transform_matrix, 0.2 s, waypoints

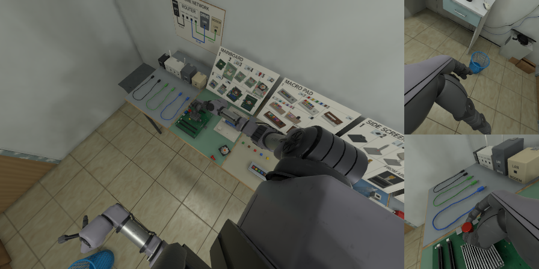R 542 -395 72, 41 71 -58, 79 -59 -16, 7, tips 15 31 124, 22 62 125, 5 45 63, -12 43 56, -28 40 51. L 500 404 166, 75 17 -65, 52 -75 41, 96, tips 15 12 123, 26 -105 124, 5 -106 125, -16 -106 122, -40 -102 103. Base. Camera 193 -45 875, 21 -29 -93, -81 -59 0
right matrix: 0.458 0.790 0.408 0.542 0.391 -0.591 0.705 -0.395 0.798 -0.163 -0.580 0.072; gripper: 0.007; thumb: 0.015 0.031 0.124; index: 0.022 0.062 0.125; middle: 0.005 0.045 0.063; ring: -0.012 0.043 0.056; little: -0.028 0.040 0.051
left matrix: 0.416 0.521 0.745 0.500 0.640 -0.750 0.168 0.404 0.647 0.407 -0.645 0.166; gripper: 0.096; thumb: 0.015 0.012 0.123; index: 0.026 -0.105 0.124; middle: 0.005 -0.106 0.125; ring: -0.016 -0.106 0.122; little: -0.040 -0.102 0.103
base: 0.000 0.000 0.000

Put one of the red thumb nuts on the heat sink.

right matrix: 0.459 0.790 0.407 0.542 0.392 -0.591 0.705 -0.395 0.797 -0.164 -0.581 0.067; gripper: 0.000; thumb: 0.018 0.046 0.120; index: 0.021 0.048 0.120
left matrix: 0.416 0.522 0.745 0.500 0.640 -0.750 0.168 0.404 0.646 0.407 -0.646 0.166
